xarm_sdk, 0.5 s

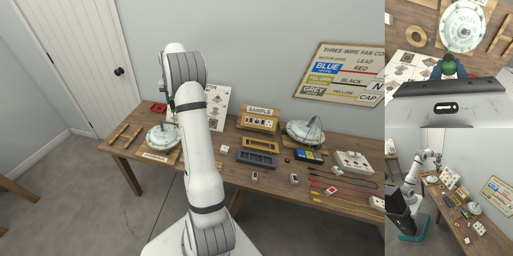R 637 -211 250, 0 0 -100, 53 85 0, 31. Base. Head -35 43. Camera -8 103 706, 60 -42 -68, -57 -82 0
arm.set_servo_cartesian([637.1, -210.6, 250.3, 180.0, 0.3, 148.2])
arm.set_gripper_position(239)
base.move(0.0, 0.0, 0.0)
head.move(-34.8, 42.6)

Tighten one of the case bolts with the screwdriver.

arm.set_servo_cartesian([639.5, -211.9, 239.0, 180.0, 0.3, 148.1])
arm.set_gripper_position(168)
base.move(-0.3, 0.0, 0.0)
